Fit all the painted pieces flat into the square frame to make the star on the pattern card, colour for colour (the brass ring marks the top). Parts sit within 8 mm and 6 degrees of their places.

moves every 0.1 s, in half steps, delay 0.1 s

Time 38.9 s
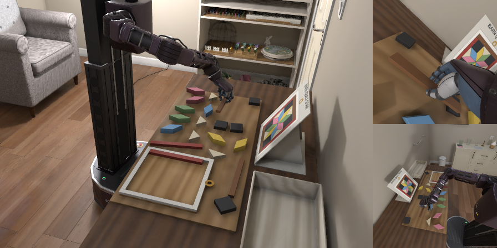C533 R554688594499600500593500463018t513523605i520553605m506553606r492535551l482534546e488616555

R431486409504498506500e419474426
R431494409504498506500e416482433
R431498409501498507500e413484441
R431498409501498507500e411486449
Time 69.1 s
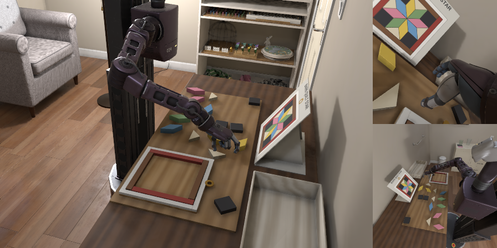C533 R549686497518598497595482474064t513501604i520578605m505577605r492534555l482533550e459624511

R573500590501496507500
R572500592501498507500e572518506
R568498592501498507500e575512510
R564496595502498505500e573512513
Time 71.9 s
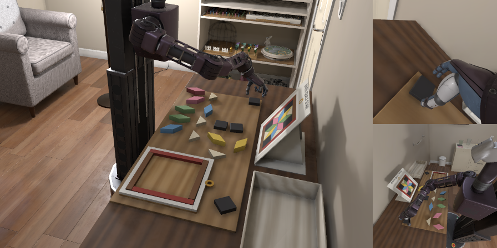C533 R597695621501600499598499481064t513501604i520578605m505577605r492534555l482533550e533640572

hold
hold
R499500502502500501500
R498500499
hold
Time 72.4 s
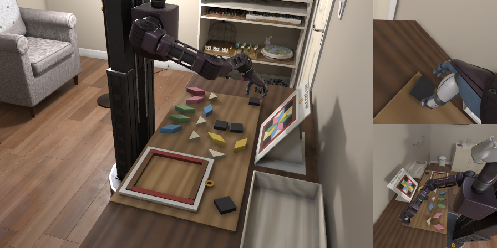C533 R597695621500600500598500481064t513501604i520578605m505577605r492534555l482533550e533640572

R498500499
hold
hold
R499508502
R501518503498502499500
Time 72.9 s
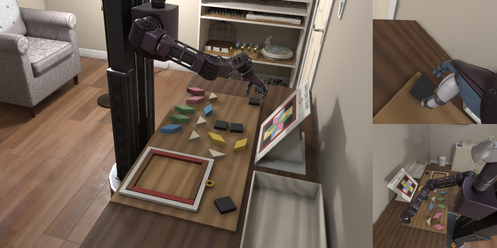C533 R597696621500600500598500481064t513501604i520578605m505577605r492534555l482533550e533640572

R501528503
R499530502
R499526502e490524508
R500518500t500506500i500495500m500495500e490524507
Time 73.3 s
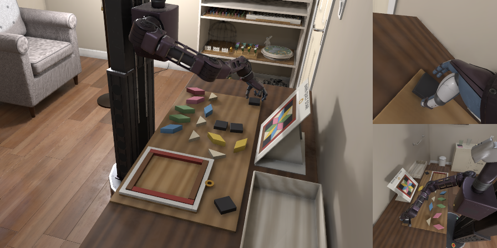C533 R597701621500600499598499480064t513501604i520578605m505577605r492534555l482533550e532644574

R499512502
R499508502500500500500t500506500i500495500m500495500
Rt500505500i500495500m500495500
Rt500505500i500495500m500495500
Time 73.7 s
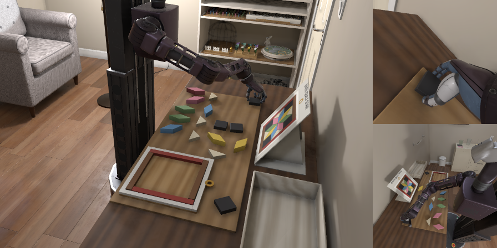C533 R598703621500600499598500480052t513506604i520572605m505572605r492534555l482533550e531646575

Rt500501500i500499500m501500500
Rt500506500i500499500m500499500r500500499
Rr500500498l500500498
Ri500498500m500498500
Rm500497500r500500498
R498496499r500500498l501501498
R498488499
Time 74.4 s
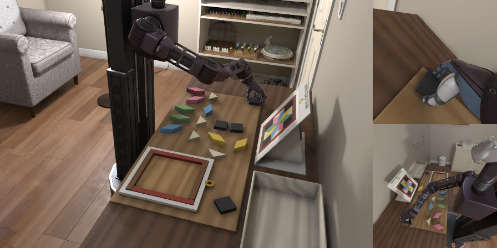C533 R597703621500600499598500480052t513507604i520572605m505572605r492534553l482533548e531646575

R499478502
R499470502
R493452492
R483426475e504464453
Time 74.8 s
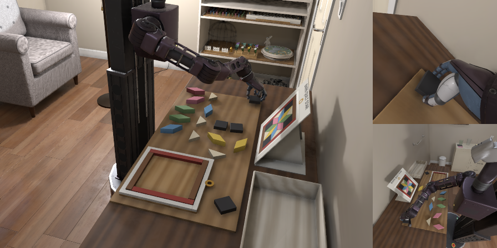C533 R597699621500600499598500480052t513507604i520572605m505572605r492534552l482534546e532644572

R467424452e501442426
R450446427501502503500e491428404
R436474409e474440394
R432490403500502504500e457464397
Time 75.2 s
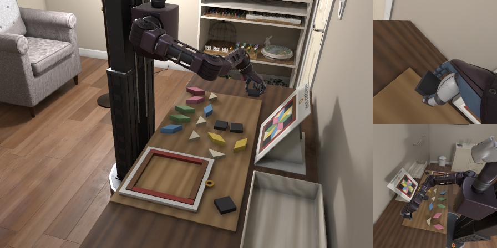C533 R590686610500600500598500479052t513507604i520572605m505572605r492534552l482534546e530632554

R430498402500502504500t501505500r500501499e444482402
R430500402e433488406
R432500403501502503500e424488411
R432500403e417488416
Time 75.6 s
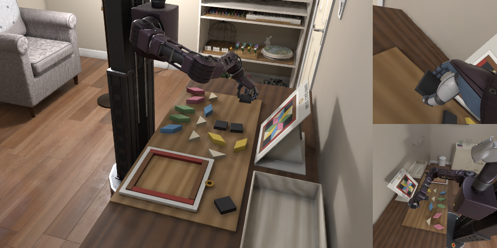C533 R576685590499600500598501478052t514507604i520572605m505572605r492535551l482534546e517629535

R431502401500502504500e410486422
R430500402e404486430
R432500403e397482436
R432500403499502502500e395480446
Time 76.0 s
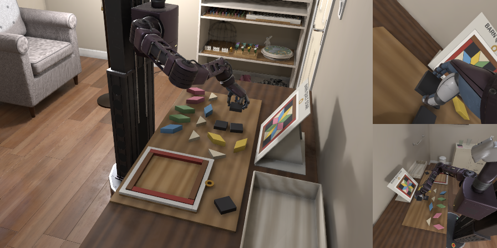C533 R563685569497600501597503477052t514507604i520572605m505572605r492535551l482534546e497626520

R432500403500502504500
R432498403
R433500406501502503500
R433500406
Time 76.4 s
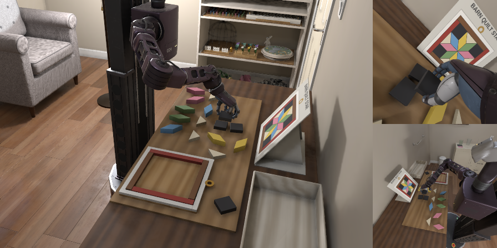C533 R549685549496600501597504477052t514507604i520572605m505572605r492535551l482534546e474622512

R434500404499502502500
R434498404498502504500
R434498404
R434500404501502503500
